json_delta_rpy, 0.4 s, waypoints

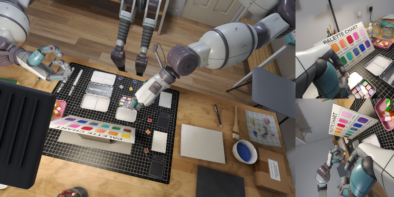R 633 -119 218, -43 79 44, 43 60 -67, 8, tips 24 38 134, 26 79 136, 9 55 93. L 673 158 109, -3 -31 -95, -96 28 -6, 1, tips 24 -41 133, 27 -70 136, 9 -55 79. Base. Camera 948 177 654, -49 5 -87, -21 96 17

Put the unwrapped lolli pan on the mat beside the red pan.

{"right": {"position": {"x": -2.3, "y": -46.0, "z": -12.4}, "rotation": {"roll": -3.5, "pitch": -16.8, "yaw": 5.4}, "thumb": {"thumb_x": -0.1, "thumb_y": 0.1, "thumb_z": 0.0}, "index": {"index_x": -0.8, "index_y": 0.0, "index_z": -0.1}, "middle": {"middle_x": 0.0, "middle_y": 0.0, "middle_z": 0.1}}, "left": {"position": {"x": 10.1, "y": 57.3, "z": -71.5}, "rotation": {"roll": 13.5, "pitch": -2.8, "yaw": -6.1}, "grip": 0.00, "thumb": {"thumb_x": 0.8, "thumb_y": -4.9, "thumb_z": -2.2}, "index": {"index_x": 0.8, "index_y": 4.4, "index_z": -2.3}, "middle": {"middle_x": 0.0, "middle_y": 0.0, "middle_z": -0.2}}, "base": {"forward": 0.0, "left": 0.2, "turn_left": 0.0}}
